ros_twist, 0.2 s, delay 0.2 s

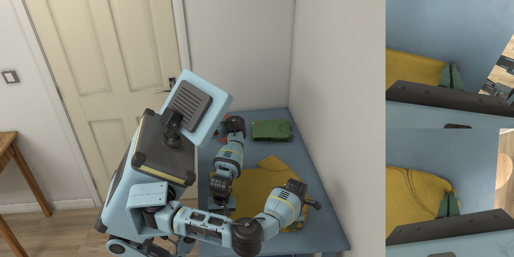R 594 -169 14, 0 -1 -100, -1 -100 1, 2. L 310 -115 14, -1 -1 -100, -100 1 1, 4. Base. Camera 313 -1046 1157, -7 82 -57, 99 1 -11

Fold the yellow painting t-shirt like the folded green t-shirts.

right_twist: {linear: {x: 0.000, y: 0.010, z: 0.050}, angular: {x: 0.00, y: -0.06, z: -0.01}}
right_gripper: {position: 0.000}
left_twist: {linear: {x: 0.001, y: 0.005, z: 0.026}, angular: {x: -0.10, y: 0.06, z: 0.04}}
left_gripper: {position: 0.007}
cmd_vel: {linear: {x: 0.000, y: 0.000}, angular: {z: 0.00}}
